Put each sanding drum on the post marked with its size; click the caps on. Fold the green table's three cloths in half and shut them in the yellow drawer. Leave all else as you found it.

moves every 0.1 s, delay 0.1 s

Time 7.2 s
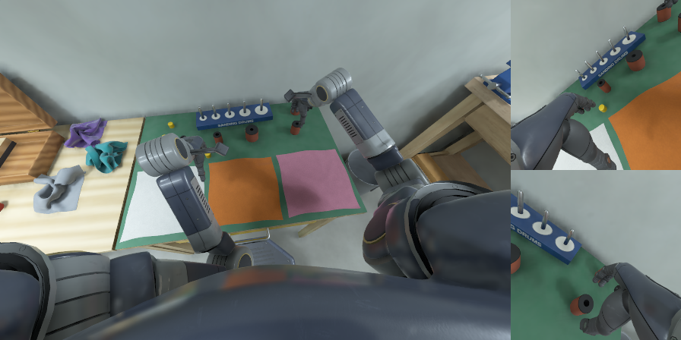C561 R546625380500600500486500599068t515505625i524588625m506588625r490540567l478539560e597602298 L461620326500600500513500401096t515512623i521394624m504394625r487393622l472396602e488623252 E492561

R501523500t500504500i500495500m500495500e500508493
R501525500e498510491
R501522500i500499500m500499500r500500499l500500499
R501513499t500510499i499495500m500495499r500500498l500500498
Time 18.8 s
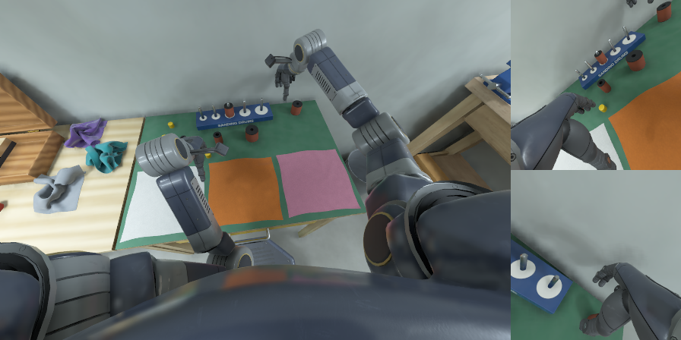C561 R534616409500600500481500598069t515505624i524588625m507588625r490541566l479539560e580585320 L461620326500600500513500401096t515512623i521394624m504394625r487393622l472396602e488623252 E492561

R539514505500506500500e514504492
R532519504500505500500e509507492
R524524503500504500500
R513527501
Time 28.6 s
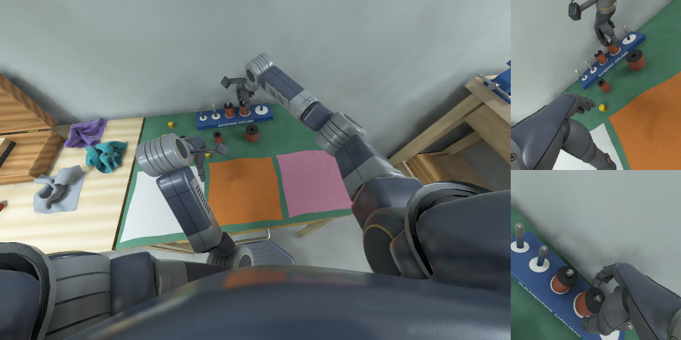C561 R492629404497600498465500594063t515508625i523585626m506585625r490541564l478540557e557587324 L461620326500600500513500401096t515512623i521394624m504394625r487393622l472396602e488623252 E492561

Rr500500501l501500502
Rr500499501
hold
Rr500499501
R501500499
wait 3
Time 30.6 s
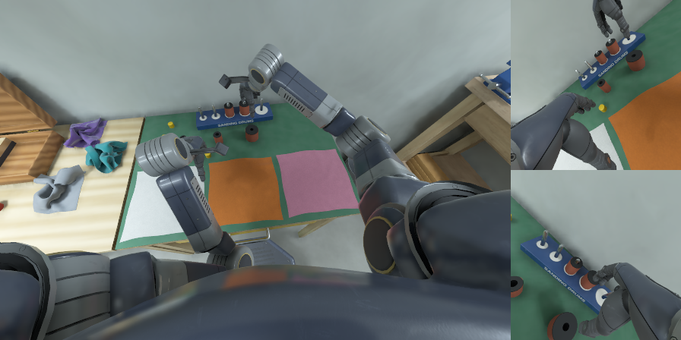C561 R498614382499600501469499595076t515501625i524592626m506592625r490540566l479540559e571589322 L461620326500600500513500401096t515512623i521394624m504394625r487393622l472396602e488623252 E492561

R505528476e511519486
R503533484e508518486
R501532492e504516488
R500528496e501513491
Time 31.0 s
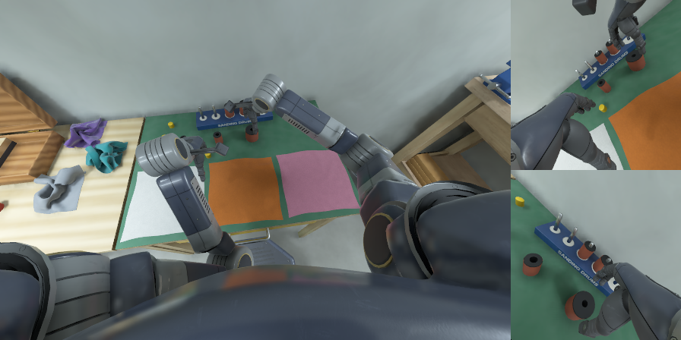C561 R500627373500600500469500595076t515501625i524592626m506592625r490540566l479540559e577598315 L461620326500600500513500401096t515512623i521394624m504394625r487393622l472396602e488623252 E492561

R500522498e500509494
R499515499
R499507499
R500501499
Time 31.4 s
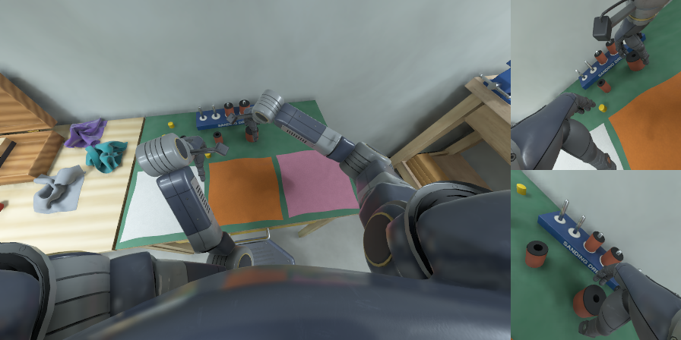C561 R500636373500600500469500595076t515501625i524592626m506592625r490540566l479540559e577602312 L461620326500600500513500401096t515512623i521394624m504394625r487393622l472396602e488623252 E492561

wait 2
Rt500503500i500497500m500496500
Rt500504500i500496500m500495500
Rm500495500
Rt500504500i500496500m500495500
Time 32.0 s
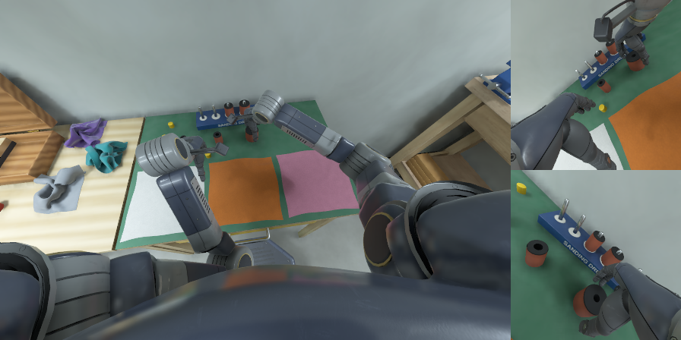C561 R500636373500600500469500595072t515503625i524590626m506589625r490540566l479540559e577602312 L461620326500600500513500401096t515512623i521394624m504394625r487393622l472396602e488623252 E492561

Rt500504500i500496500m500495500
Ri500496500m500495500
Rt500504500i500496500m500495500
Rt500504500i500496500m500495500
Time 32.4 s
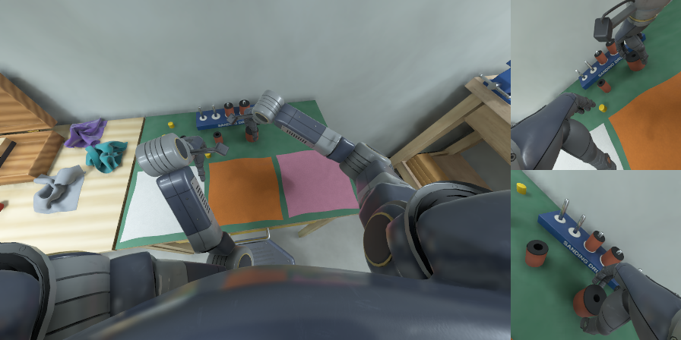C561 R500636373500600500469500595062t515508625i524585626m506583625r490540566l479540559e577602312 L461620326500600500513500401096t515512623i521394624m504394625r487393622l472396602e488623252 E492561

Ri500496500m500495500
Rt500504500i500495500m500495500
Rt500504500i500495500m501500500
Rt500504500i500495500
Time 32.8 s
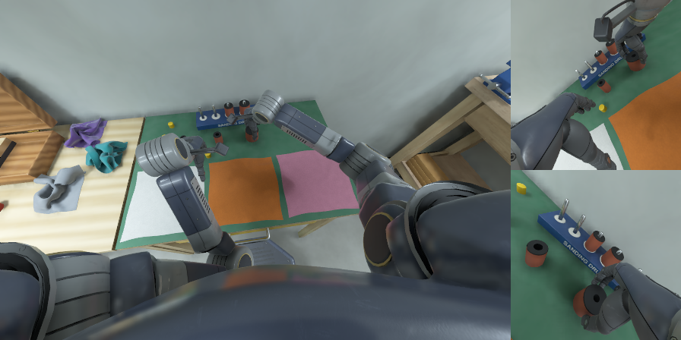C561 R500636373500600500469500595053t515512625i524580626m506578626r490540566l479540559e577602312 L461620326500600500513500401096t515512623i521394624m504394625r487393622l472396602e488623252 E492561

Rt500499500i500494500
Rt500504499i499497499m500496499
Rt501512499i499494499m499493499r500501498l500500498
Rt502521497i499492499m499490498r500500497
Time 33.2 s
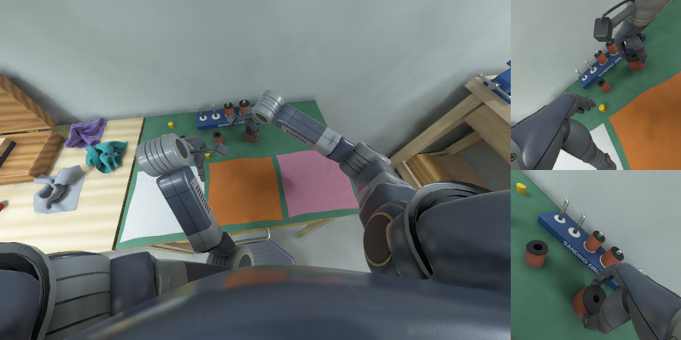C561 R500636373500600500469500595050t515512625i524576626m507578625r490540566l479540559e577602312 L461620326500600500513500401096t515512623i521394624m504394625r487393622l472396602e488623252 E492561

Rt502521497i499491499r500500497l501500497
Rt501522496i499489498m500489497r500500497
Ri499488498r500500497l501501498
Rr500500497l500500498
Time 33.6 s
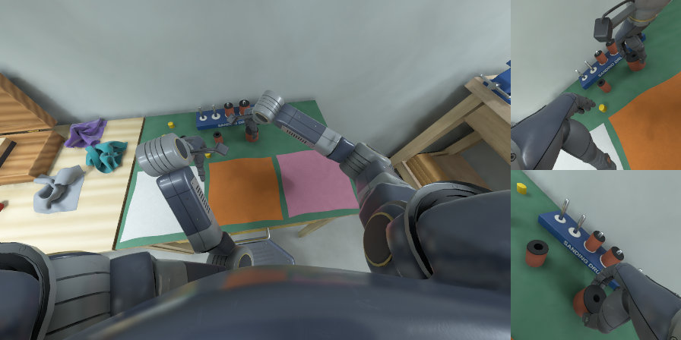C561 R500636373500600500469500595046t515516624i524576626m506576625r490540563l479540556e577602312 L461620326500600500513500401096t515512623i521394624m504394625r487393622l472396602e488623252 E492561

Ri499489498r500500497l500500498
R500498499
R500492500r500501497l500501498
R500484501
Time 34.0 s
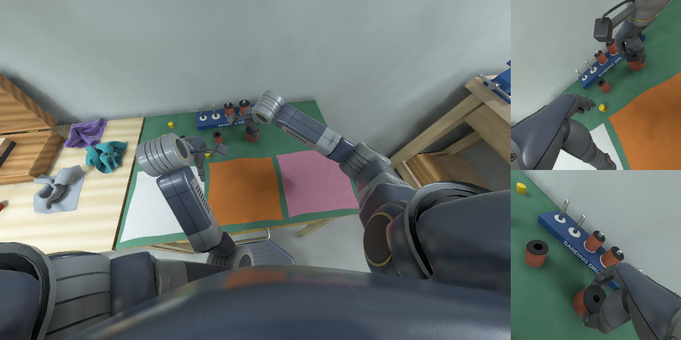C561 R500636373500600500469500595045t515516624i524575625m506575625r490540559l479540554e577602312 L461620326500600500513500401096t515512623i521394624m504394625r487393622l472396602e488623252 E492561

R500476502
R501469504r500501499l500501498
R501463504
R501460505e498477514
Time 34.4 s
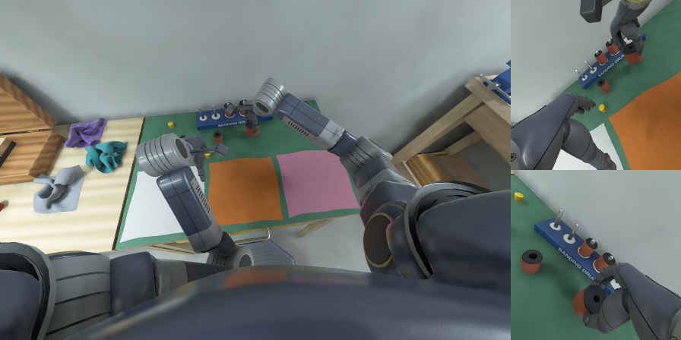C561 R501626374500600500469500595045t515516624i524575625m506575625r490541557l478541552e577598315 L461620326500600500513500401096t515512623i521394624m504394625r487393622l472396602e488623252 E492561

R503463509r499501499e498477513
R504469514e497480511
R506478521500501500500e496483509
R509486528500502500500
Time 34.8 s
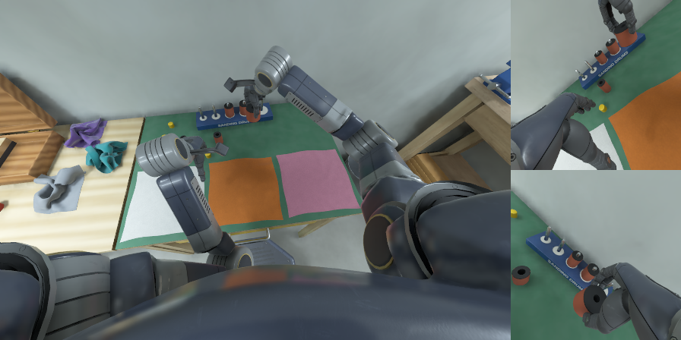C561 R502611379500600500469500595045t515516624i524575625m506575625r490542556l478542551e576589320 L461620326500600500513500401096t515512623i521394624m504394625r487393622l472396602e488623252 E492561

R510493533500503500500
R511497536501503500500
R512498538501502500500
R511499537501502500500
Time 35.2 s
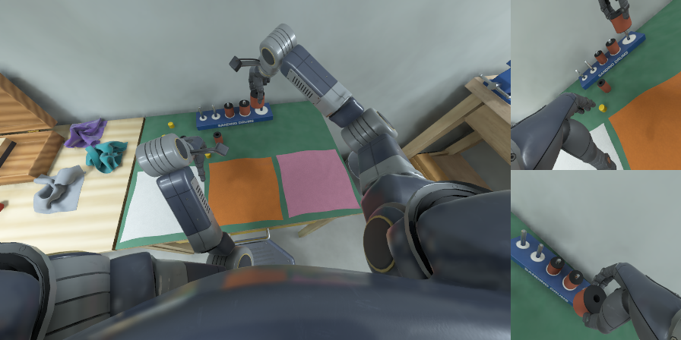C561 R507608393500600500472500596045t515516624i524575625m506575625r490542556l478542551e573584323 L461620326500600500513500401096t515512623i521394624m504394625r487393622l472396602e488623251 E492561

R509503529
R506506519501501500500
R503510509e498499501
R500511502
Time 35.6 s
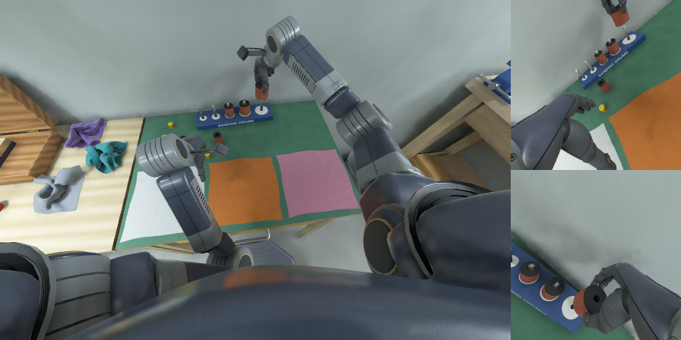C561 R511609406500600500474500597045t515516624i524575625m506575625r490542556l478542551e568580325 L461620326500600500513500401096t515512623i521394624m504394625r487393622l472396602e488623251 E492561

R500506499
hold
R500499498
hold
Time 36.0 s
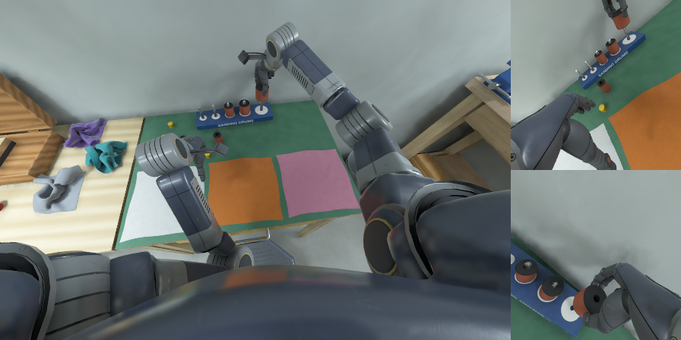C561 R511612407500600500475500597045t515516624i524575625m506575625r490542556l478542551e569581325 L461620326500600500513500401096t515512623i521394624m504394625r487393622l472396602e488623252 E492561

hold
R499501498499500500500
R499503498499500499500
R499506498
R500508499
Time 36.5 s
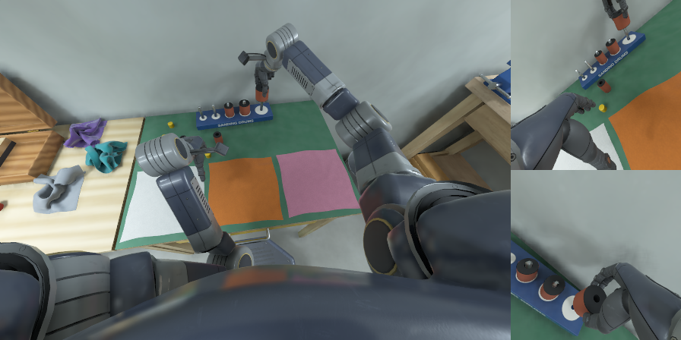C561 R511613407500600499475501597045t515516624i524575625m506575625r490542556l478542551e568581325 L461620326500600500513500401096t515512623i521394624m504394625r487393622l472396602e488623252 E492561

R500509499
R500510499
R500511499
R500511498
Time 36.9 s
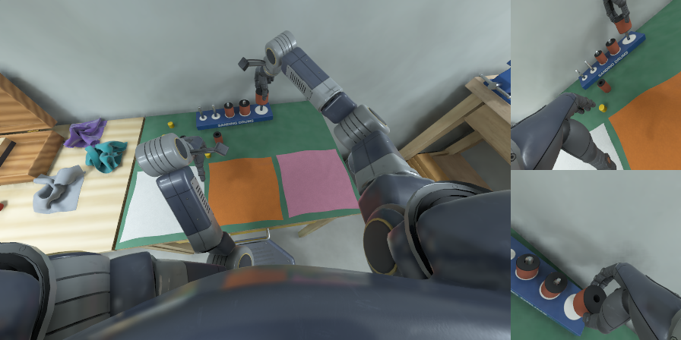C561 R511618407500600499475501597045t515516624i524575625m506575625r490542556l478542551e568583324 L461620326500600500513500401096t515512623i521394624m504394625r487393622l472396602e488623252 E492561

R499510498
R499511499
R499511499
R500510499
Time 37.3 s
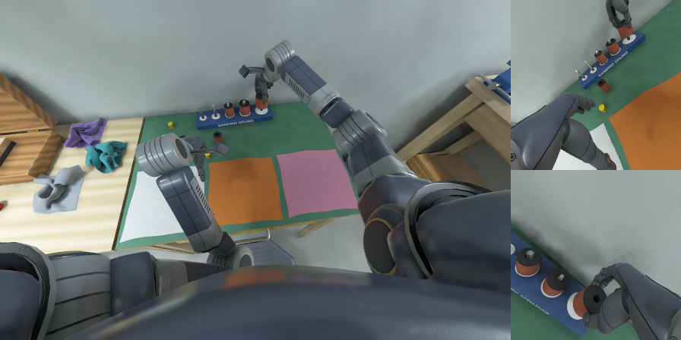C561 R511623407500600499475501597046t515515624i524575625m506576625r490542556l478542551e568586323 L461620326500600500513500401096t515512623i521394624m504394625r487393622l472396602e488623252 E492561

R500509499
R500508498
R500505498
R500503499
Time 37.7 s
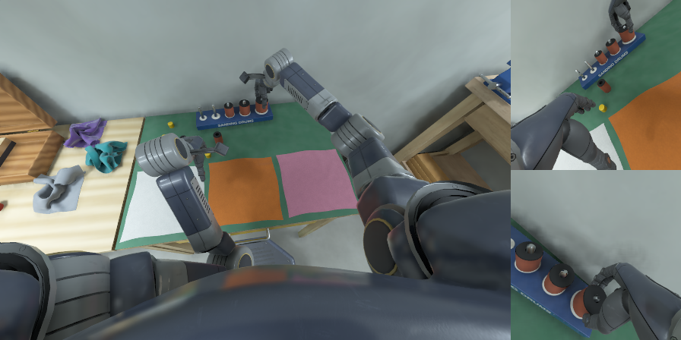C561 R511628407500600499475501597046t514515624i524575625m506576625r490542556l478542551e568588322 L461620326500600500513500401096t515512623i521394624m504394625r487393622l472396602e488623252 E492561

hold
hold
hold
Rt501511499i499494499m500495499
Rt500499500i500499500m500499500
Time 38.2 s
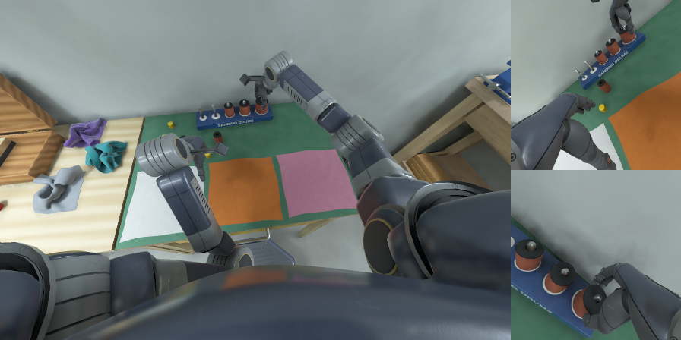C561 R511629407500600499475501597046t514515624i524575625m506576625r490542556l478542551e568589322 L461620326500600500513500401096t515512623i521394624m504394625r487393622l472396602e488623252 E492561

Rt500499500i500502500m500501500
Rt500498500i500503500m500503500
Rt500497500i500504500m500504500
Rt500493500i500508500m500508500r500499502l500499501
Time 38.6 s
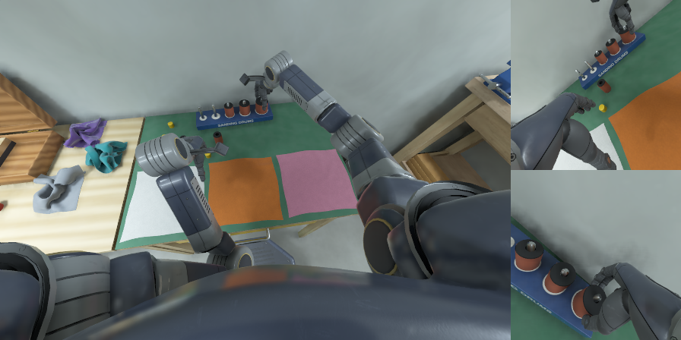C561 R511629407500600499475501597052t514512625i524578625m506578625r490542556l478542551e568589322 L461620326500600500513500401096t515512623i521394624m504394625r487393622l472396602e488623252 E492561

Rt500492500i500511500m500510500r501497503l501497503
Rm500508500r500499506l501498505
Rt501498500r500499504
Rr500500503l500500502
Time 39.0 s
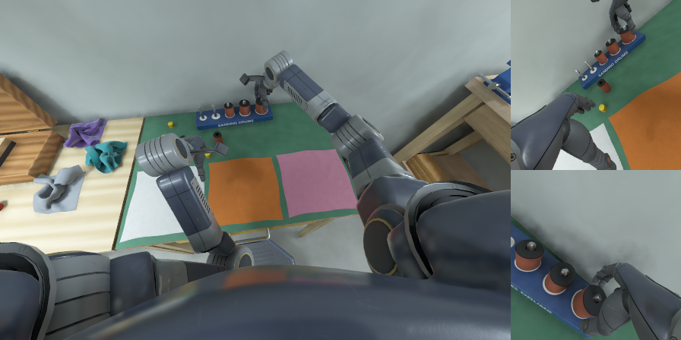C561 R511629407500600499475501597070t514504625i524589626m506588625r490540561l479539555e568589322 L461620326500600500513500401096t515512623i521394624m504394625r487393622l472396602e488623252 E492561

Rr500500502l500500503
Rr500500502
Rr500500502l500500503
Rr500500502
Rr500500502
R499496499
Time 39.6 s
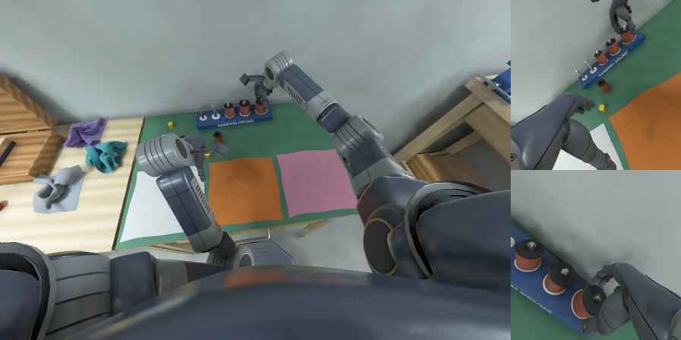C561 R511629407500600499475501597071t515504625i524589625m506589625r490540565l478539559e568589322 L461620326500600500513500401096t515512623i521394624m504394625r487393622l472396602e488623252 E492561

R500488499
R500478498
R500470498e501484506
R503469494500499500500e506485504
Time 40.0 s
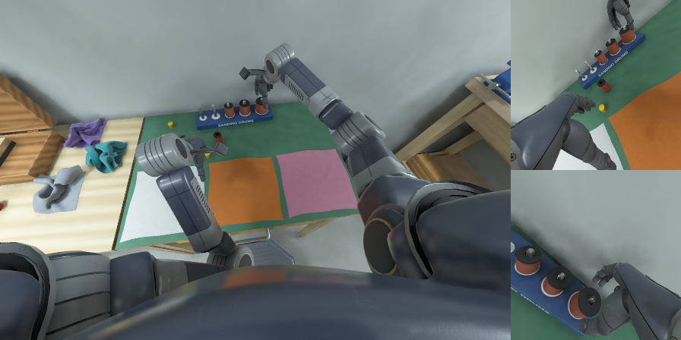C561 R511622407500600499475501597071t515504625i524589625m506589625r490540566l478539559e568587323 L461620326500600500513500401096t515512623i521394624m504394625r487393622l472396602e488623252 E492561

R508473485500497500500
R514482475500494500500
R519491467500492500500
R522497463499491500500
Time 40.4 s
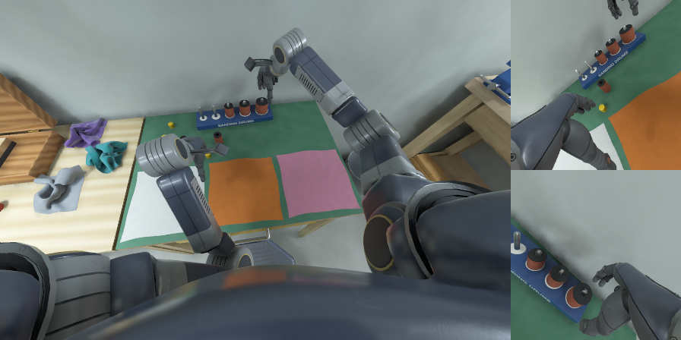C561 R516613399500600500469500595071t515504625i524589625m506589625r490540566l478539559e575585322 L461621326500600500513500401096t515512623i521394624m504394625r487393622l472396602e488623251 E492561

R523499461499491500500e532515479
R523499460499490500500e531514477
R522499460499490500500e528514475
R522499461499490500500e525514474
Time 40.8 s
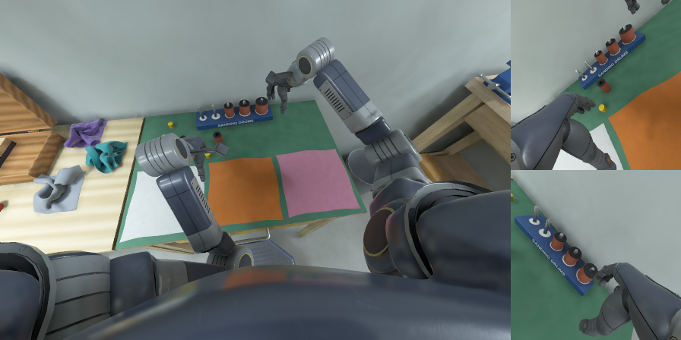C561 R526612383500600500456500590071t515504625i524589625m506589625r490540566l478539559e589591313 L461620326500600500513500401096t515512623i521394624m504394625r487393622l472396602e488623252 E492561

R522499461499490500500e523514473
R520499464500491500500e520512474
R517499469499493500500
R513499475499494500500
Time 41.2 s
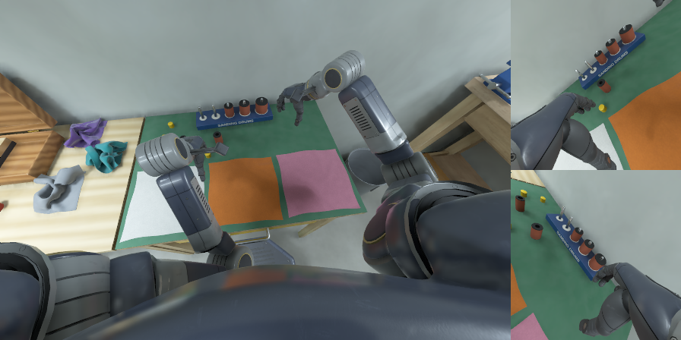C561 R535611367500600501444499583071t515504625i524589625m506589625r490540566l478539559e599597301 L461620326500600500513500401096t515512623i521394624m504394625r487393622l472396602e488623252 E492561

R510499481499495500500
R506499488
R502500495500499500500
hold
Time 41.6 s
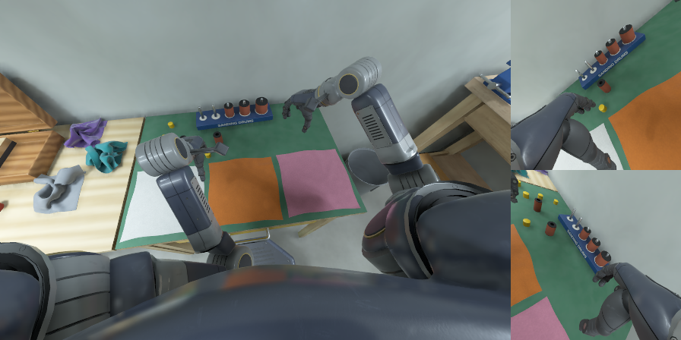C561 R539611360499600500439500580071t515504625i524589625m506589625r490540566l478539559e602600294 L461620326500600500513500401096t515512623i521394624m504394625r487393622l472396602e488623252 E492561

R499499499
hold
R499499499
hold
Lr500502500
Li501500500m501500500r500520501l501508504
Li502500500r501552487l503537506
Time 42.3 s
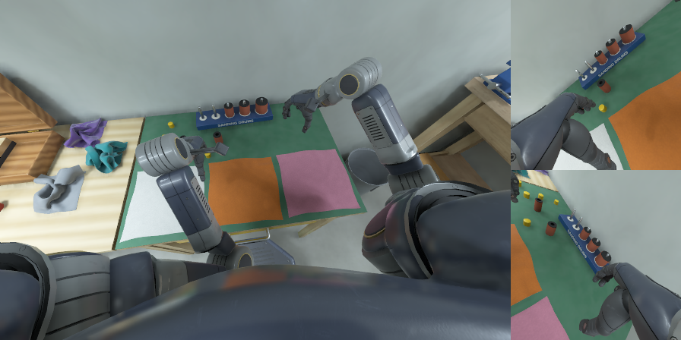C561 R539611360500600500439500579071t515504625i524589625m506589625r490540566l478539559e602600294 L461620326500600500513500401096t515512623i521394624m504394625r487395622l472396602e488623252 E492561

Li502500500m502500500r502562457l507561486
Lr502542447l506553460
Lr502514461l505527456
Lr501501487l501504474
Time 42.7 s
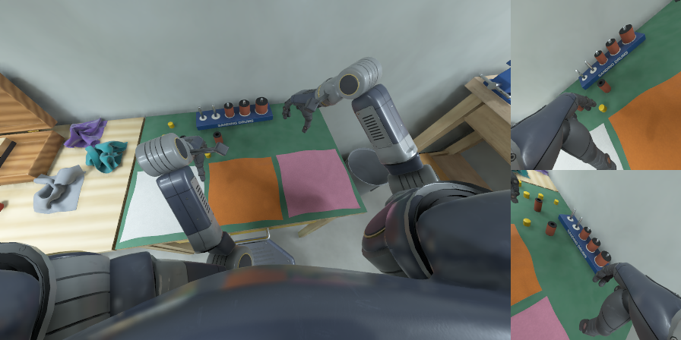C561 R539611360500600500439500579071t515504625i524589625m506589625r490540566l478539559e602600294 L461620326500600500513500401096t515512623i523394624m506394625r489460575l479461579e488623252 E492561

Lr500500498l500500491
L499500500t500496501i501507501m500504500r500500497l500499495
L500500506500501500500t500488501i501515501m500512500
L501500513500502500500i500514501m500512500
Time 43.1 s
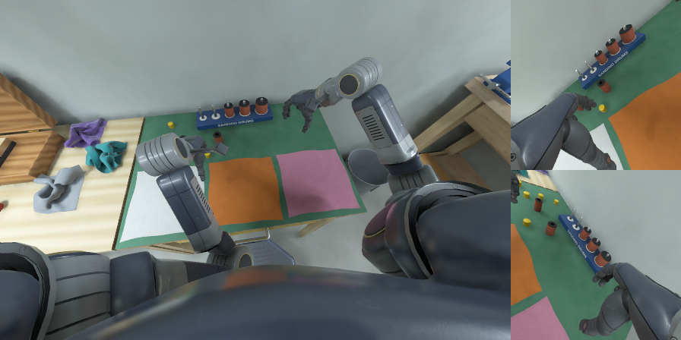C561 R539611360500600500439500579071t515504625i524589625m506589625r490540566l478539559e602600294 L461620327500600500513500401096t515510624i524399625m506396625r490460567l479461561e488623252 E492561

L501501522500503500500t500487500i500511500m500512500l500500499
L502501529500503500500t500488500i500504500m500512500
L503501534501504500500t500494500i500504500m500506500
L503501536501505499500t500494500i500504500m500505500
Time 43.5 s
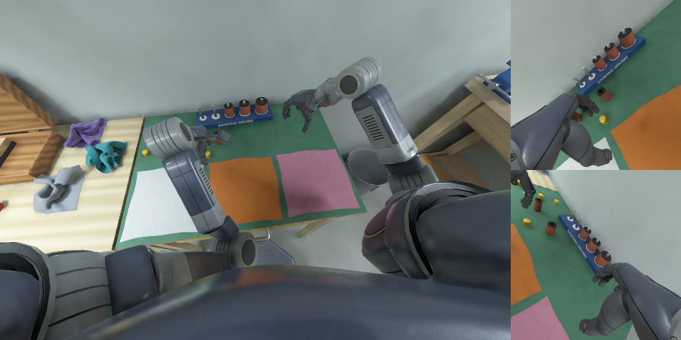C561 R539611360500600500439500579071t515504625i524589625m506589625r490540566l478539559e602600294 L462621338499600499509499400066t515493624i524412626m506413625r490460566l478461560e490619259 E492561

L503501538501505499500t500497500i500501500m500501500e505484527
L503501539501505500500t500487500i500504500m500506499r500499498l500500498
L504502538501505500500t500497500i500502500m500502500r500499500l501500500
L503504536501504500500t500490499i500507499m500506499r500500498l501500498
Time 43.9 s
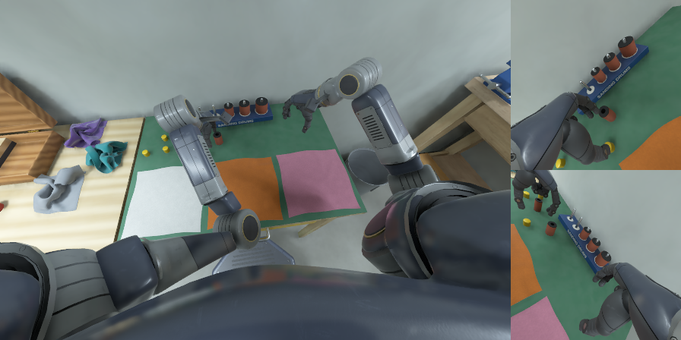C561 R539611360500600500439500579071t515504625i524589625m506589625r490540566l478539559e602600294 L464622355500600499501499400054t515485624i524416626m506417625r490460565l478461559e492613271 E492561

L502511528501503500500t500506500i500500499m500499501r500500501l500500501
L502519519501502500500i500499500
L501523509l500500501
L499524502m500499500e497507493
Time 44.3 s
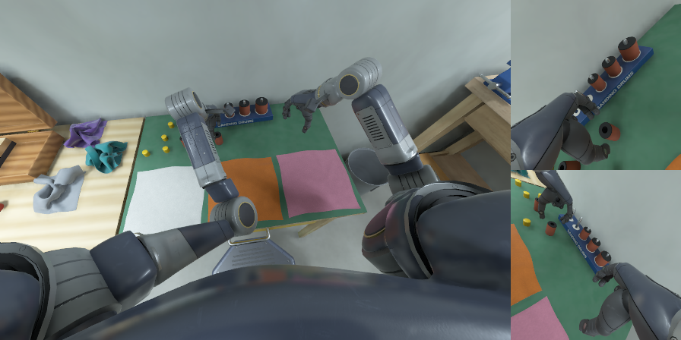C561 R539611360500600500439500579071t515504625i524589625m506589625r490540566l478539559e602601293 L466628366500600500496500400056t515488624i524417625m506417626r490460566l478461560e490610278 E492561

L499521499
L500515498
L500508498500501500500
hold
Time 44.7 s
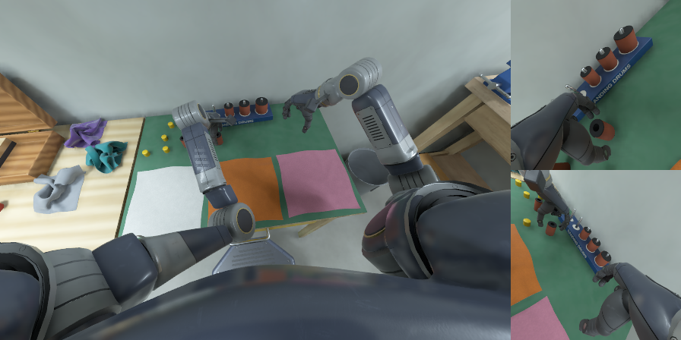C561 R539611360500600500439500579071t515504625i524589625m506589625r490540566l478539559e602601294 L466636367500600500496500400058t515490624i524417625m506417626r490459566l479461560e489613275 E492561

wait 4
L498499498
hold
L499499499
hold
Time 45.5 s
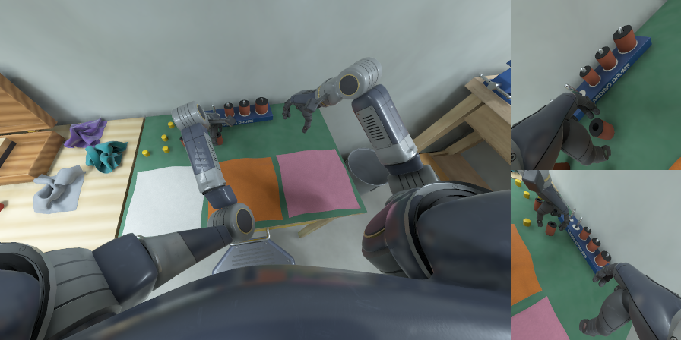C561 R539611360500600500439500579071t515504625i524589625m506589625r490540566l478539559e602601294 L465636367500600500496500400058t515490624i524417625m506417626r490459566l479461560e488614274 E492561

hold
Lt500495500i500504500m500504500
Li500505500m500505500
Lt500495500i500505500m500505500
Lt500496500i500505500m500506500
Lt500496500i500505500m500506500
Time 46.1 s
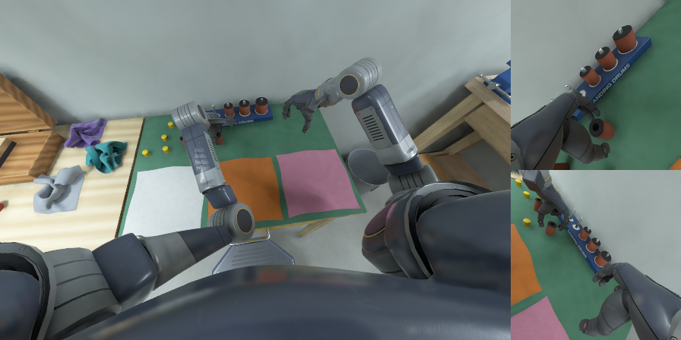C561 R539611360500600500439500579071t515504625i524589625m506589625r490540566l478539559e602601294 L465636367500600500496500400049t515486624i524422625m506421626r490459566l479461560e488614275 E492561

Lt500496500i500505500m500506500
Lt500496500i500505500m500506500
Lt500496500i500505500m500506500
Lt500496500i500505500m500506500
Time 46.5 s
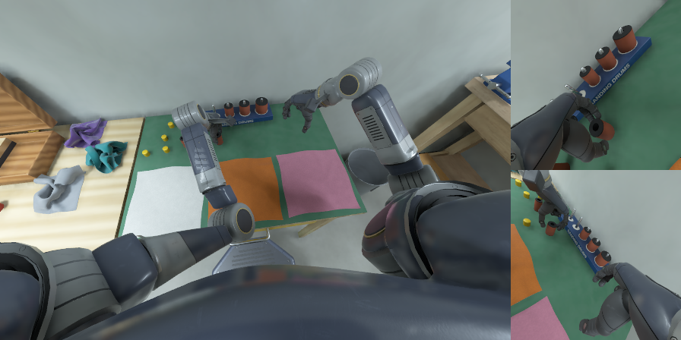C561 R539611360500600500439500579071t515504625i524589625m506589625r490540566l478539559e602601293 L465636367500600500496500400038t515481624i524428625m506429626r490459566l479461560e488614275 E492561

Lt500496500i500505500m500506500
Lt499495500i500505500m500506500
Lt499495500i500505500m500501500
Lt500496499i500502499m500503498
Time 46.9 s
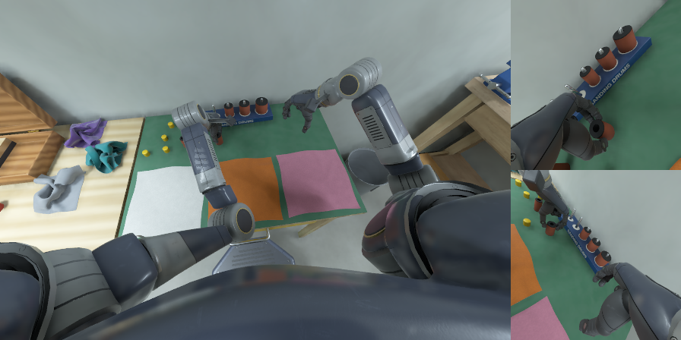C561 R539611360500600500439500579071t515504625i524589625m506589625r490540566l478539559e602601293 L465636367500600500496500400028t515477625i524433626m506435626r490459566l479461560e488614275 E492561

Lt501488497i499505498m500506497r500500498l500500498
Lt502485496i499506498m500508497r500500497
Ll501500497
Li499507499m500508498r500500497
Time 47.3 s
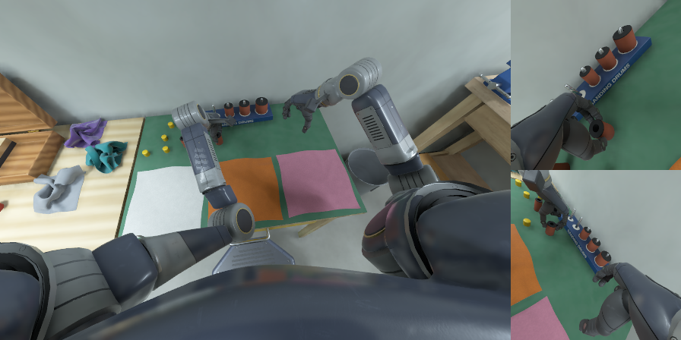C561 R539611360500600500439500579071t515504625i524589625m506589625r490540566l478539559e602601293 L465636367500600500496500400026t515475624i524434625m506435625r490460564l479461558e488614275 E492561

Li499507498m500508497r500500497l501499497
hold
Lr500500497l500500498
Ll500500498
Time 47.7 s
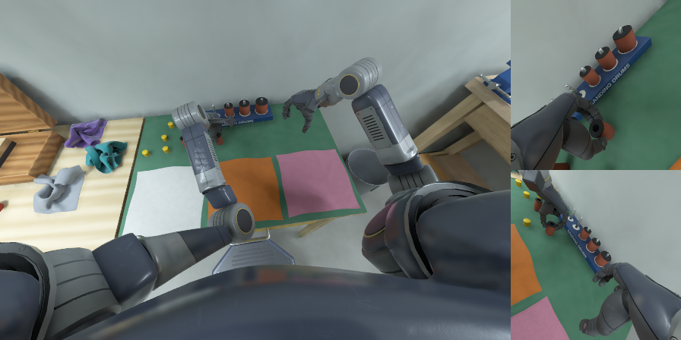C561 R539611360500600500439500579071t515504625i524589625m506589625r490540566l478539559e602601293 L465636367500600500496500400025t515475624i524435625m506436625r490460561l479460555e488614275 E492561

L499498499r500499497l500500498
L499492500
L499483501l500499498
L499474502r499499499
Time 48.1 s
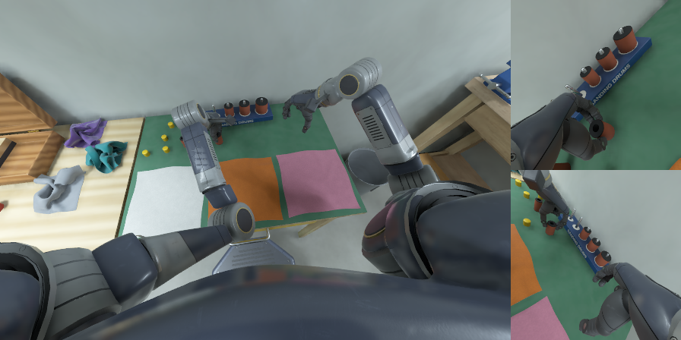C561 R539611360500600500439500579071t515504625i524589625m506589625r490540566l478539559e602601293 L465635367500600500496500400025t515475624i524435625m506436625r491459558l479460553e488613275 E492561

L498466503
L497460504
L498458506t502486497r500499499l500499500e506474523
L497463512
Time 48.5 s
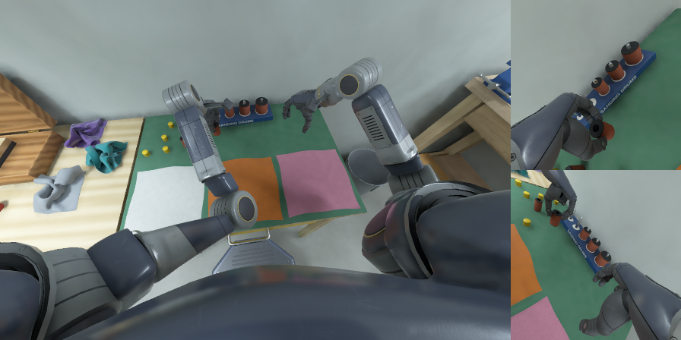C561 R539611360500600500439500579071t515504625i524589625m506589625r490540566l478539559e602601293 L465621368500600500496500400025t515475624i524435625m506436625r490458557l478459551e490607282 E492561

L496471519
L493482527
L491491534
L491496540t501485496i499507498
